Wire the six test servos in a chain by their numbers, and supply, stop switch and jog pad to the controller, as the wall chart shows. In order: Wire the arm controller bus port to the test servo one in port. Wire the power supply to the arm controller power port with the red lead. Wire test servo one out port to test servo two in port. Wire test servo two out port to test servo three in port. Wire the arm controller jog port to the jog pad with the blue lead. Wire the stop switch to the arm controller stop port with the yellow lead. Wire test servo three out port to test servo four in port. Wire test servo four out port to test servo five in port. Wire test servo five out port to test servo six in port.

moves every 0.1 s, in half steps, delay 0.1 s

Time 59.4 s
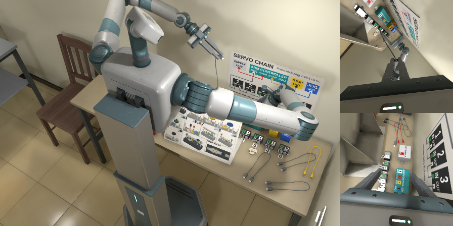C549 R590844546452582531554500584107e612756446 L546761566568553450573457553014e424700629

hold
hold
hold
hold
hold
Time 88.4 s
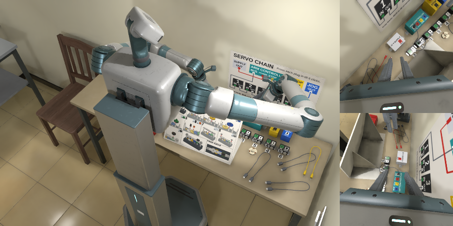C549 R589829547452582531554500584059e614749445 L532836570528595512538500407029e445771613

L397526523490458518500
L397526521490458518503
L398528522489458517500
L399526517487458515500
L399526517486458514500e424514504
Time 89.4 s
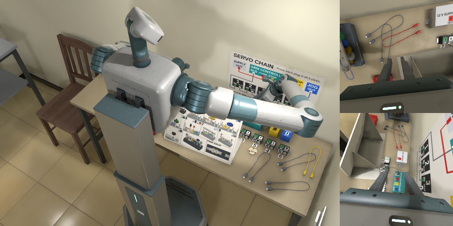C549 R589829547452582531554500584059e614749445 L486849580500600500588500452032e409779615

L405524514481458507500
L405524514481458507500
L408524514479458506500
L408524514478460505500
L409524515479460503500e394474484
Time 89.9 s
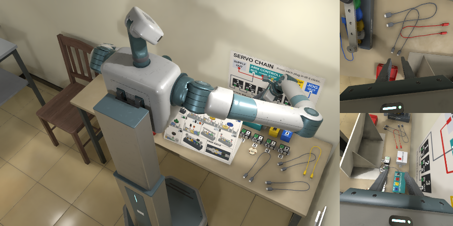C549 R589829547452582531554500584059e614749445 L468854583497599486598500479035e390779613

L415522515479458500503
L424520512479458500500
L448518509477458499500
L478514505478460498500
L514512499478460495500
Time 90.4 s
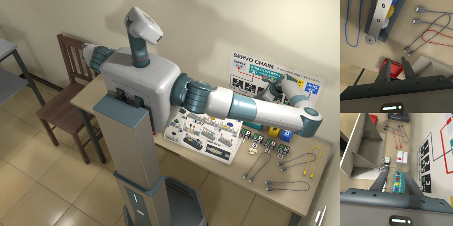C549 R589829547452582531554500584059e614749445 L452859586504595468599500514038e367773608

L546506494478460495500
L573504494480460493500
L589502491478460492500
L597500490479460490503
L598500488479458488500
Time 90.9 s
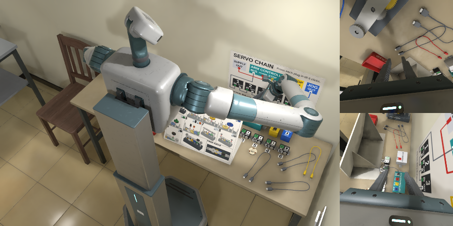C549 R589829548452582531554500584059e614749445 L468860585520587456590501543041e372779606

L599498491480458486500
L599500491482460485500e533536486
L600500493483460483500e531536484
L602498494483460483500
L600498495484460482500
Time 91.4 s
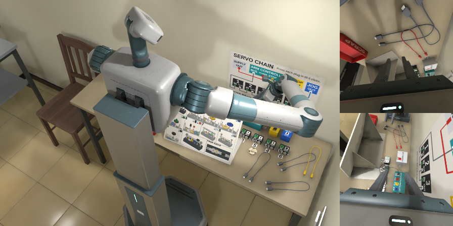C549 R589829547452582531554500584059e614749445 L490860583543577453573500568041e379788603

L599498497485460480500
L599496497487460478503
L599498497487460478500
L596498497490460478500
L593500497490460478500
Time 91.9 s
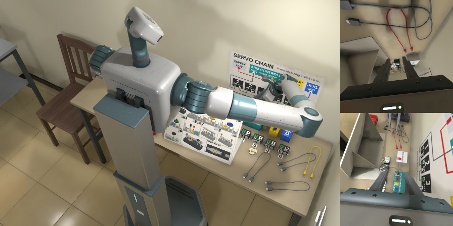C549 R589829547452582531554500584059e614749445 L512860582566564462550500587044e386798595

L584506500491464479500
L571516499494470482500
L551528501497476487500
L534538500499484492500
L518542500500490494500
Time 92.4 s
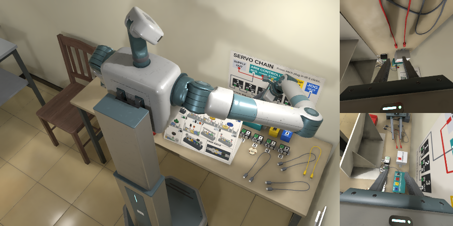C549 R589829547452582531554500584059e614749445 L527865582580554474530500595044e392808585

L507540501
L500530500e511506493
L497518500
L497508497
L497502497
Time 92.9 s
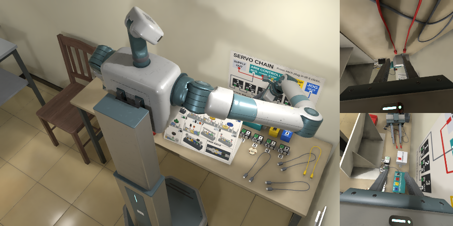C549 R589829547452582531554500584059e614749445 L528871583581553476528500596044e394809583

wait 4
L500498500
hold
hold
hold
L501504498501500498493
L507512498501502498484
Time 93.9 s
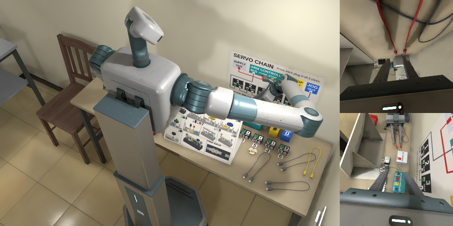C549 R589829547452582531554500584059e614749445 L529871582581553476528500596044e394810583

L511522496
L513530497
L510530498
L507524498
L503516500500500500500
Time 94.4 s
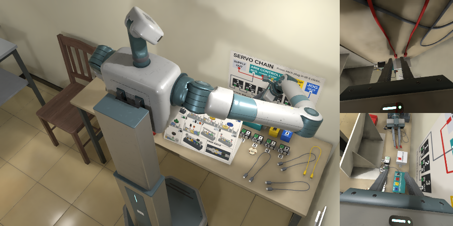C549 R589830547452582531554500584059e614749445 L531877582581553475529500596028e399812581

hold
L498502499
hold
L498500499500500500472
hold
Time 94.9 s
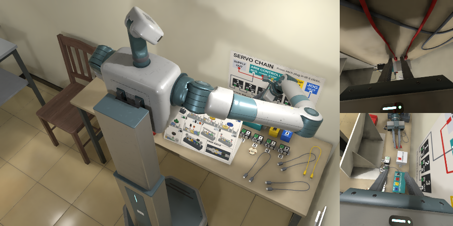C549 R589829547452582531554500584059e614749445 L532879582581553475529500596028e400812580

hold
hold
hold
hold
hold
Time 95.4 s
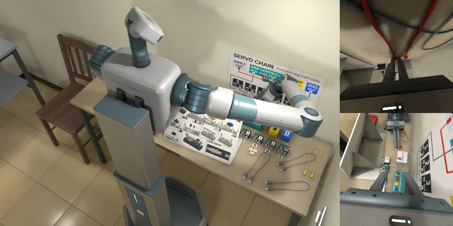C549 R589829547452582531554500584059e614749445 L532879582581553475530500595010e400812580

L497492500
L497484500
L497468500500502500500
L497456497500504503500
L494448498502510507500
L493444496504516511500
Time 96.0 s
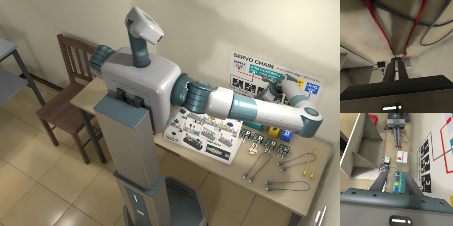C549 R589829547452582531554500584059e614749445 L532873582580554474531500595010e398810584

L491446498507524514500e515458560
L488450495509530518500
L484456497510536522500
L484458497512538523500
L484458497514538524500
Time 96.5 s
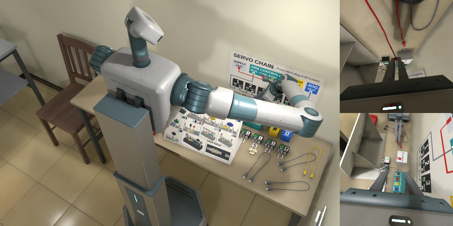C549 R589829547452582531554500584059e614749445 L530863581567565463549499587010e403800597

L484460497515538523500
L484460500516538521500
L483460501517540520500
L482458503519540521500
L483458504520538520500
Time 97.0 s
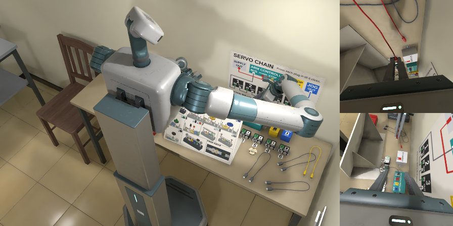C549 R589829547452582531554500584059e614749445 L527855581546578457570499571010e412792605

L483458504521538518500
L483458504523538516500
L486456504523540514500
L485456506521540512500
L486454507521540510500
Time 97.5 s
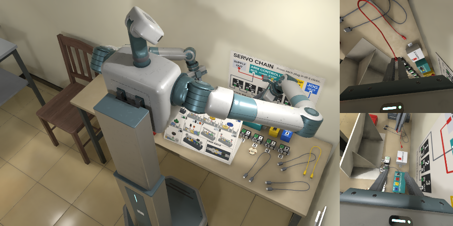C549 R589829547452582531554500584059e614749445 L524847582522589461588499548010e424781613

L485452506519542508500
L486450507518542507500e545448522
L486450507516544506500e541448519
L488450505517544504500e538450516
L488450505517544501500e535454514
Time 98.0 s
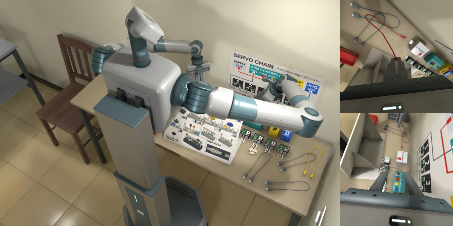C549 R589830547452582531554500584059e614749445 L522836584506595470598499518010e433770617

L489450507517542501500e531454513
L488450508516542500500
L491450508517544499500
L491450508518544497500
L491450508517544496500
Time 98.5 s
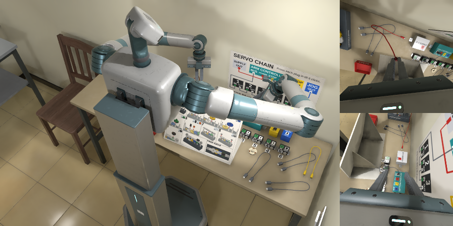C549 R589829547452582531554500584059e614749445 L520825586498599483598499481010e440758621

L491448508517542496500
L492448506515542494500
L492448506515544494500
L494448508514544493500
L494450508512544492500
